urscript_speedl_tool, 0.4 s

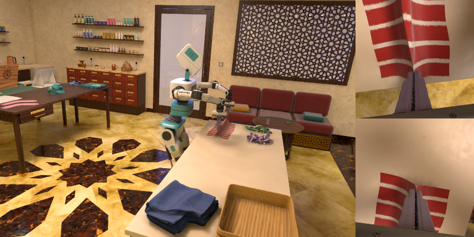R 409 778 2213, 1 100 0, -95 1 32, 3. L 563 779 2623, 1 100 -1, -95 1 31, 2. Base. Camera 857, 1 30 95, 100 -5 0

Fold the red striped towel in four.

speedl(in_tool([0.001, -0.038, -0.133, 0.15, -0.01, 0.00]), a=5) # right
rq_move(248) # right
speedl(in_tool([0.001, -0.035, -0.135, 0.16, 0.01, 0.00]), a=5) # left
rq_move(248) # left
set_base([0.000, 0.000, 0.000])
